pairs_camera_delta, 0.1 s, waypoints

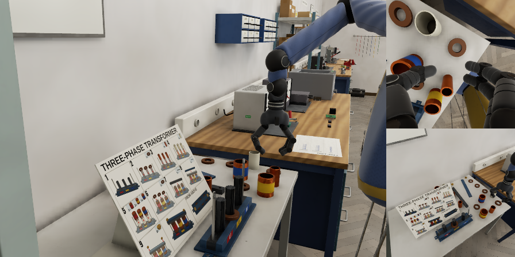R 318 94 1386, -1 97 25, 100 1 -1, 56, tips 0 -40 166, 15 38 167, -15 38 167. Base. Camera 551, 1 -97 -26

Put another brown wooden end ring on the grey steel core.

position x=+19 y=+31 z=+43 rotation rx=+0.2 ry=-1.8 rz=-0.3 grip=-1 thumb thumb_x=+0 thumb_y=+0 thumb_z=+0 index index_x=+0 index_y=-1 index_z=+0 middle middle_x=+0 middle_y=+0 middle_z=+1 | base forward=-1 left=+0 turn_left=+0.0
